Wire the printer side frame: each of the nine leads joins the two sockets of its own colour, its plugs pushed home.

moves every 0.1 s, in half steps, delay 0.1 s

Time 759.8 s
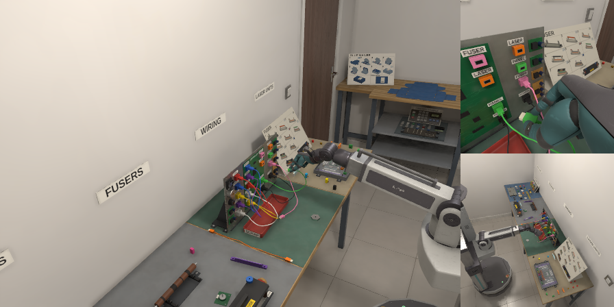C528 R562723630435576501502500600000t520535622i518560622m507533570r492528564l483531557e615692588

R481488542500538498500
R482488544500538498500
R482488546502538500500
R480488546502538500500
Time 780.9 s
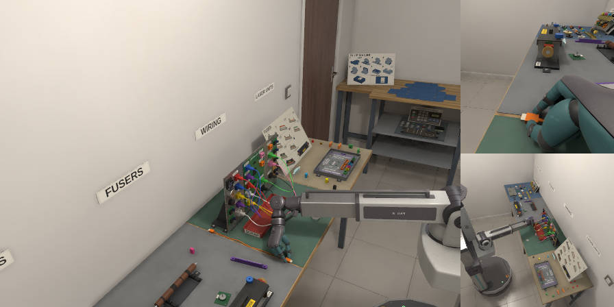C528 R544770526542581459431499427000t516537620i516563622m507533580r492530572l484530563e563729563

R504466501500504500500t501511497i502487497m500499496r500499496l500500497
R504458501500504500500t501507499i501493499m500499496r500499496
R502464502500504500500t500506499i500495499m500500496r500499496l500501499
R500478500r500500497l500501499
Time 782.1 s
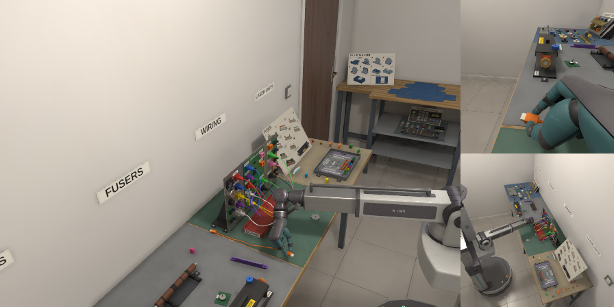C528 R544759526540581457427500432000t516536621i516563622m507532572r492529565l483531558e568718562

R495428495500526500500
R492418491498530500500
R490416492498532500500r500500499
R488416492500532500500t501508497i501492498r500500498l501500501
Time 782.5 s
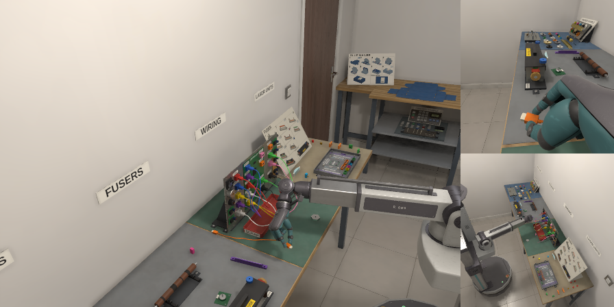C528 R543743523530581450415500448000t516536621i516563622m507532572r492529565l483531558e575704559

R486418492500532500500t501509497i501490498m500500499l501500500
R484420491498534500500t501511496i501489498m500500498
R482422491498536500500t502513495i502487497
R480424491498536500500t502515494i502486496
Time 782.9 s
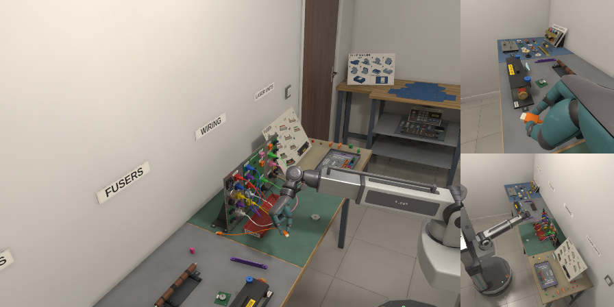C528 R540728521519581445405500468000t516536621i516562622m507532571r492529565l483531558e579693555

R478426492500534500500i502486496
R476426492500534500500
R478426490500536502500
R480428491498534502500
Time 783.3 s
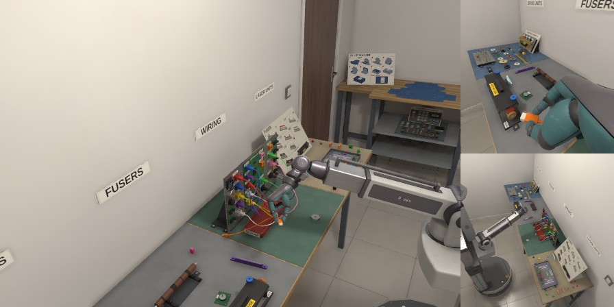C528 R534709519502581442400501497000t516536621i516562622m507532570r492529565l483531557e585676547

R481434493498532500500
R481442497500528500500
R484450501500524500500
R489460504500520500500t501513494i502488497m500500499l500500499
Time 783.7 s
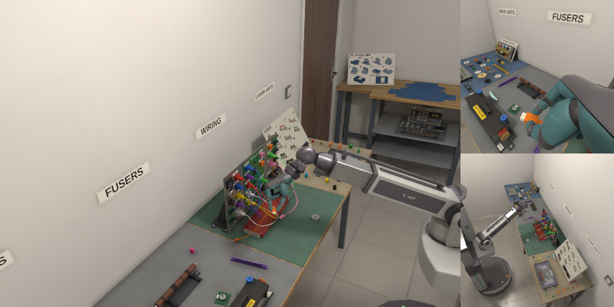C528 R530697517490581442402500518000t516536621i516562622m507532570r492529565l483531557e586667541

R491468506500518500500t501508497i501494499r500500498
R491470506498516500500t500506498i501495499m500500501l501500501
R491472506498516500500r499500499
R491472506500514502500t500505498m500500502l501500502
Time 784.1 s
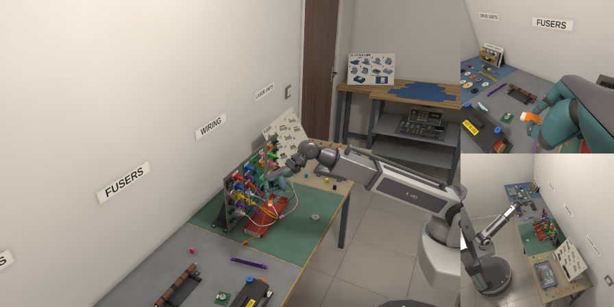C528 R527688518481581444406501533000t516536621i516563622m507532570r492529564l483531557e586659537

R491472506500514502500r499501500
R491474508500514500500
R491474508500514500500
R491472506500514500500
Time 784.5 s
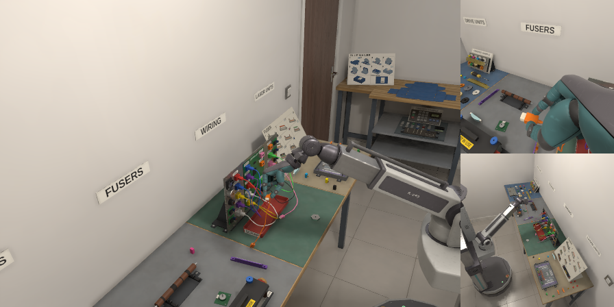C528 R525682519475581447410500543000t516535621i516562622m507532572r492529565l483531558e586654535

R491472506500516500500
R491474506500516500500
R493472507500516500500
R496466511500522500500
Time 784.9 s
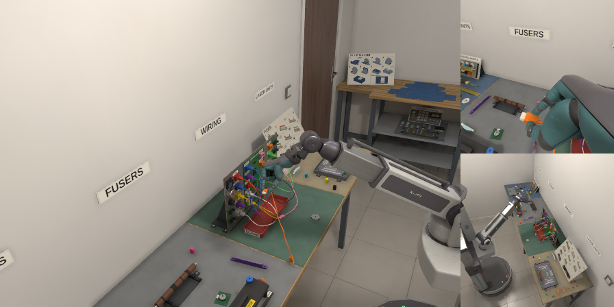C528 R523676520469581450415500553000t516535621i516562622m507532572r492530565l483531558e586649531

R499464514500528500500
R503464518500534500500
R508466523500536500500
R514476530500536500500t501508498r500500499l501500501
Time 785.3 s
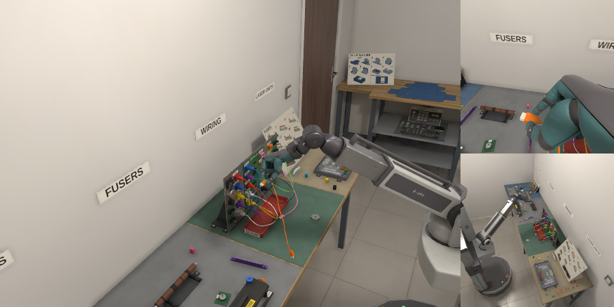C528 R523668523459581458429500571000t516535621i516562622m507532572r492530565l483531558e587642526

R519484537500536500500t501510496i501492498
R524490544500536500500t501511496i501490498m500500499r500500498l501500500
R527498550500536500500t501512495i501488497
R528502552500538500500t502513495i502486497m500500498
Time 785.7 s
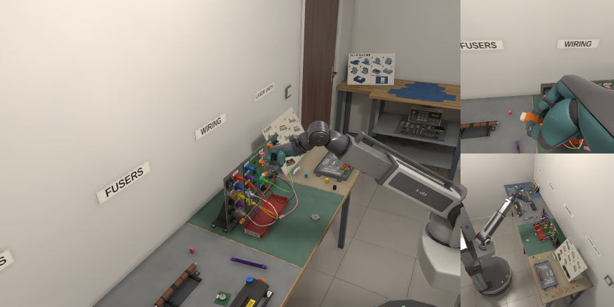C528 R526665530450581469448500585000t516536621i516563622m507532572r492529565l483531558e590640524

R528502552500538500500t502515494i503485496
R527502550502536498500
R527502550502536498500i502485496
R527502550500538500500l501500500
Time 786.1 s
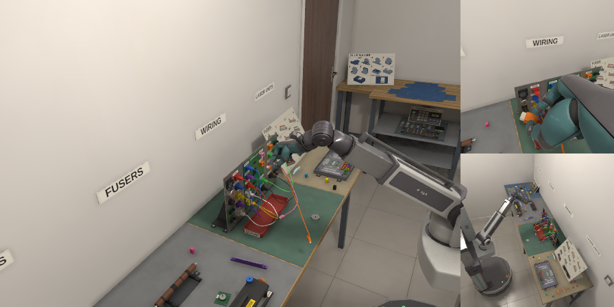C528 R533665543443581486476500597000t516537621i517562622m507532570r492529564l483531557e592641524

R527502548500538500500
R525502548500536498500
R525502548500536498500
R525502550502538498500
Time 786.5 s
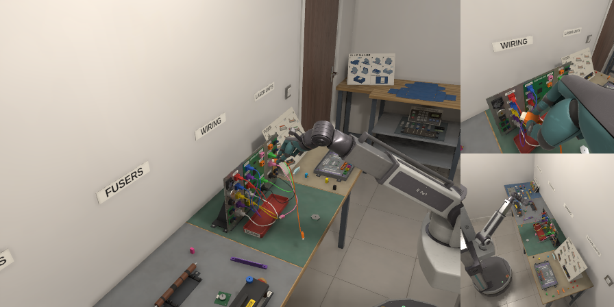C528 R538665552441581500500500600000t516537621i516562622m507532570r492529564l483530557e592641525

R525502550502538500500
R523502549500536500500
R523502549500536498500
R523502549500538498500
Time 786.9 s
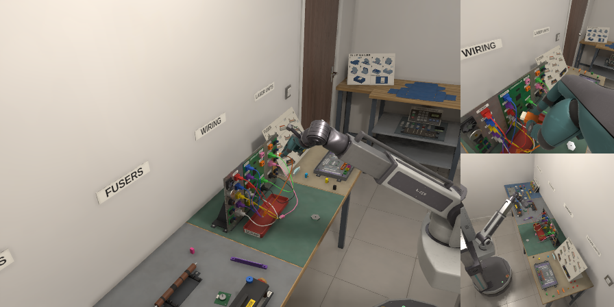C528 R545665564444580518531500595000t516537621i516562622m507532570r492529564l483530557e588641528

R525500550500538500500
R526500552500536500500
R526500552500536498500
R524502553500538498500
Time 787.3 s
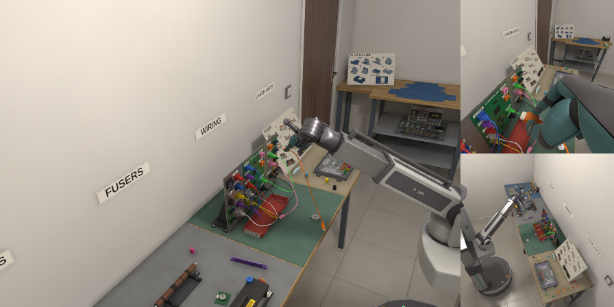C528 R551665575451581533556500583000t516537621i516562622m507532570r492529564l483530557e583640534

R524504553500536500500
R521512549500528500500
R518522543500520498500t501510496i502490498r500500498
R512528532500512498500t500505498i501494499
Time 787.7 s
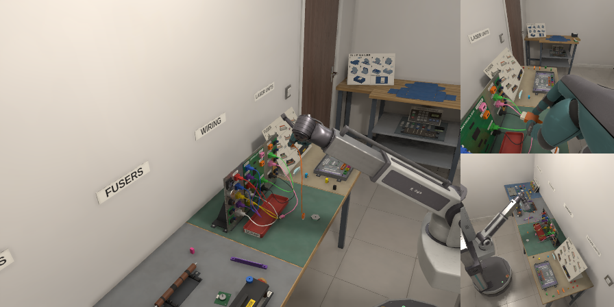C528 R556667586460581543574500568000t516537621i516563622m507532570r492529564l483530557e579642542

R506526521m500500501r499500499l501500501
R502520514m500500502r499500500l501500502
R501512508
R501506504
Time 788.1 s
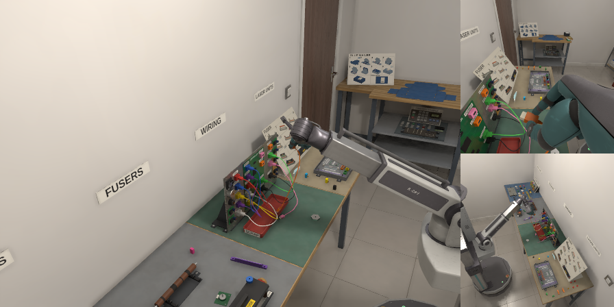C528 R558672590462581545576500565000t516536621i516562622m507532571r492529564l483530557e580646544

hold
hold
hold
hold
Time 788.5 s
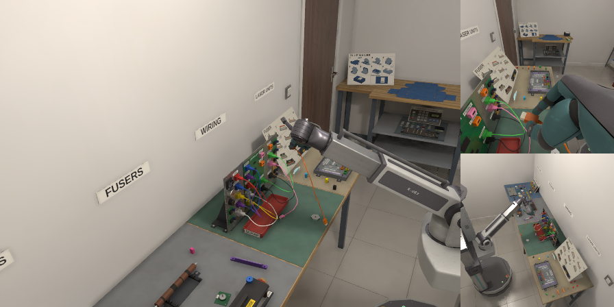C528 R558673590462581545576500565000t516536621i516562622m507532572r492529565l483530558e580646544

hold
hold
hold
hold
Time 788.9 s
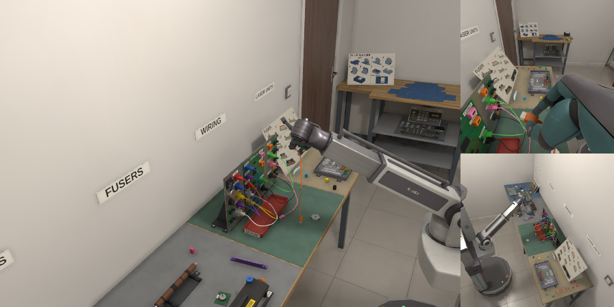C528 R558673590462581545576500565000t516536621i516562622m507532572r492529565l483530558e580646544

hold
hold
hold
hold
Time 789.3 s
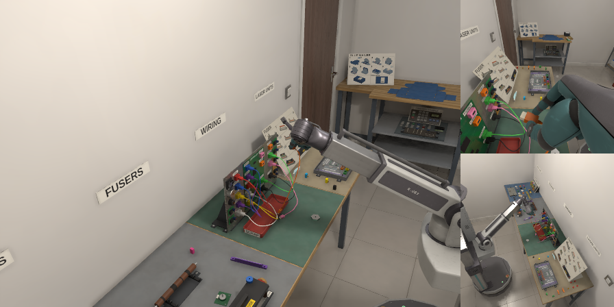C528 R558673590462581545576500565000t516536621i516562622m507532572r492529565l483530558e580646544

hold
hold
hold
hold
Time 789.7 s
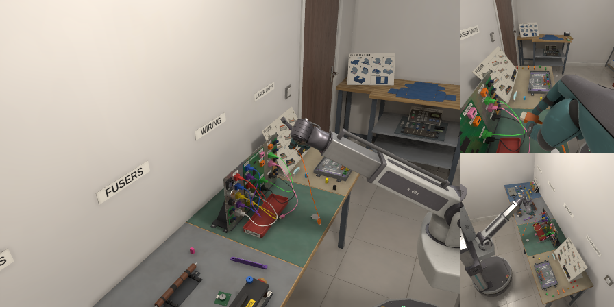C528 R558673590462581545576500565000t516536621i516562622m507532572r492529565l483530558e580646544

hold
hold
hold
hold
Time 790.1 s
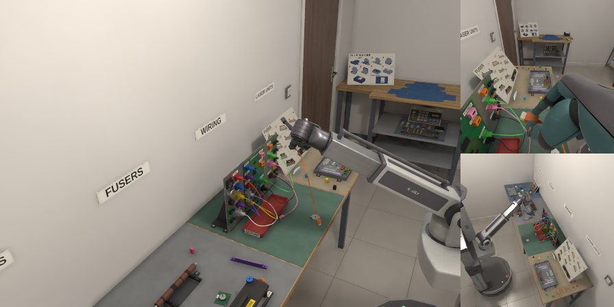C528 R558673590462581545576500565000t516536621i516562622m507532572r492529565l483530558e580646544

hold
hold
hold
hold
